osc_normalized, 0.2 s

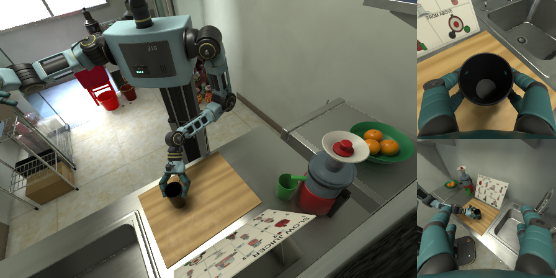R 526 -274 556, 17 88 -45, 97 -23 -10, 112, tips 19 -66 131, 19 66 131, -19 66 131, -19 -66 131. L 472 98 90, 76 3 -65, 4 -100 0, 59, tips 19 36 131, 19 -38 131, -19 -38 131, -19 37 131. Base. Camera 828 372 825, -66 -18 -73, -13 98 -12

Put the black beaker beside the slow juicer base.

[0.000, 0.000, 0.000, 0.000, 0.000, 0.000, -1.00, 0.000, 0.000, 0.000, 0.000, 0.000, 0.000, 0.000, 0.000, 0.000, 0.000, 0.000, 0.000, -0.001, 0.040, 0.078, 0.000, 0.000, 0.000, 0.24, 0.000, -0.015, -0.001, 0.000, 0.020, -0.007, 0.000, 0.020, -0.006, 0.000, -0.015, -0.006, 0.000, 0.000, 0.000]
